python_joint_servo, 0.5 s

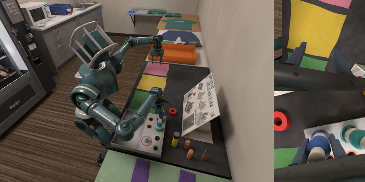R joints 83 27 -80 100 -108 93 -109, 497 -73 82, 26 2 -97, 1 -100 -2, 45. L joints 141 78 -121 104 -75 106 -64, 378 421 209, 0 -1 -100, 100 1 0, 60. Torso joints 296. Base. Camera 505 -765 863, -20 74 -64, 97 24 -2
right.servo_j([1.455, 0.475, -1.390, 1.750, -1.892, 1.616, -1.908])
right.gripper.move(0.045)
left.servo_j([2.458, 1.353, -2.109, 1.811, -1.308, 1.850, -1.113])
left.gripper.move(0.060)
torso.move(0.296)
base.move(0.000, 0.000, 0.000)

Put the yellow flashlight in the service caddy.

right.gripper.move(0.066)
